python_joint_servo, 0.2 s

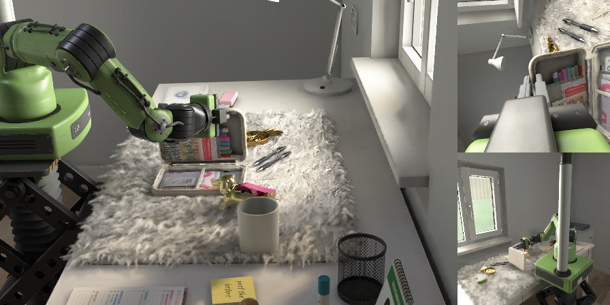R joints 49 79 31 97 -47 26 -5, 471 49 163, 33 91 -24, -1 -25 -97, 12. Torso joints 224. Camera 601 -1466 697, -7 92 -39, 100 6 -5
arm.servo_j([0.862, 1.370, 0.540, 1.699, -0.820, 0.454, -0.095])
arm.gripper.move(0.012)
torso.move(0.224)

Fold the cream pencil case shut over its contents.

arm.servo_j([0.943, 1.560, 0.594, 1.511, -0.927, 0.646, -0.009])
arm.gripper.move(0.042)
